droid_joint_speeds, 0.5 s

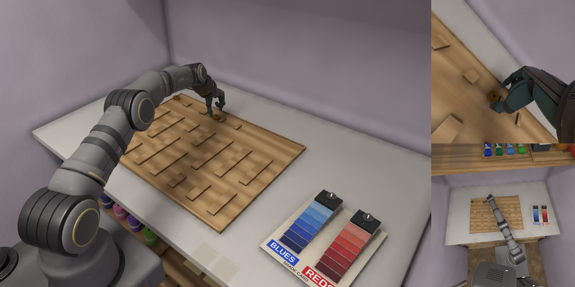R joints -22 67 -8 41 -8 38 26, 696 196 42, 0 0 -100, 100 0 0, 23, tips 13 14 104, 13 64 105, 5 37 63. Torso joints 514. Base. Camera -25 -444 651, 58 53 -62, 65 -76 -4

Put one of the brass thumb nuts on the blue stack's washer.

[0.00, 0.08, -0.01, -0.02, 0.00, -0.05, 0.02, 0.71, 0.000, 0.000, 0.000, 0.000, 0.000, 0.000, 0.000, 0.000, 0.000, 0.000, 0.000, 0.000, 0.000]
